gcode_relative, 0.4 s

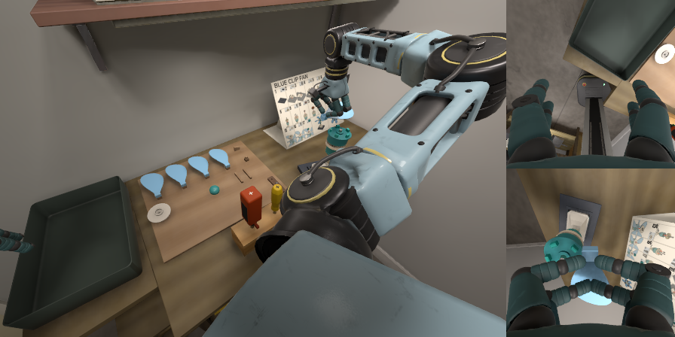R 147 -723 1059, -9 -14 -99, 85 -52 -1, 9, tips 19 -13 108, 19 12 109, -19 5 108, -19 -5 108. L 509 46 1079, 0 0 -100, 0 -100 0, 112, tips 19 66 131, 19 -66 131, -19 -66 131, -19 66 131. Base. Head -62 45. Camera 91 -74 1403, 33 -62 -71, -88 -47 0

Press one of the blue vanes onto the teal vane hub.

T1 G91 G1 X-64.1 Y-15.9 Z-3.9 A-0.4 B0.3 C-9.8 S0.0
